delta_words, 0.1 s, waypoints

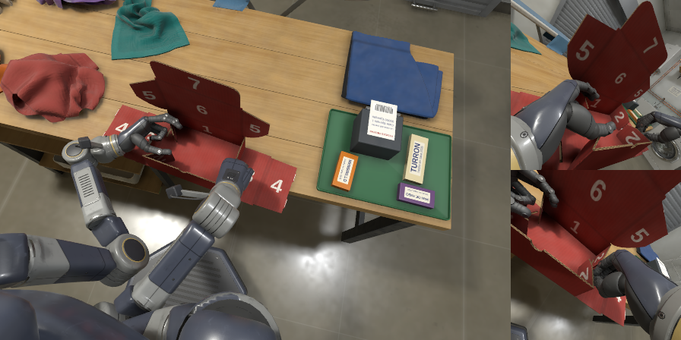R -30 772 234, 2 100 7, 24 -8 97, 0, tips 14 56 116, 22 49 122, 4 55 124, -12 60 122, -28 61 109. L -188 757 343, 96 15 -25, -27 16 -95, 62, tips 31 -10 124, 24 -85 125, 9 -88 125, -10 -41 64, -21 -40 58. Base. Camera 1610, 4 95 32, 100 -5 0

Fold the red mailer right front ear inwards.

R right 6 down 1 away 1 tipaway 0 open 21t500473507i502516504m500509502r500503500l500505500 L right 2 down 10 tipnear 1 close 2t484501500i500501500m497502500r500500499l500500500 B500500500
